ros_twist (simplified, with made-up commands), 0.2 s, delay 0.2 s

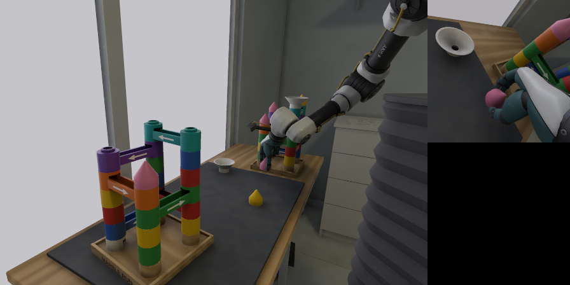R 170 -534 71, 1 0 -100, -23 -97 0, 36, tips 15 22 124, 24 73 125, 6 73 125, -10 40 60, -21 40 54. Base. Camera 629 280 410, -28 -92 -27, -96 28 2

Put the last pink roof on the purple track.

twist: {linear: {x: 0.182, y: 0.063, z: 0.165}, angular: {x: -0.03, y: 0.03, z: 0.49}}
gripper: {position: 0.022}
thumb: {thumb_x: -0.001, thumb_y: -0.017, thumb_z: 0.010}
index: {index_x: -0.001, index_y: 0.010, index_z: 0.006}
middle: {middle_x: 0.001, middle_y: 0.010, middle_z: 0.006}
ring: {ring_x: 0.000, ring_y: 0.003, ring_z: -0.008}
little: {little_x: -0.002, little_y: 0.005, little_z: -0.007}
cmd_vel: {linear: {x: 0.000, y: 0.000}, angular: {z: 0.00}}
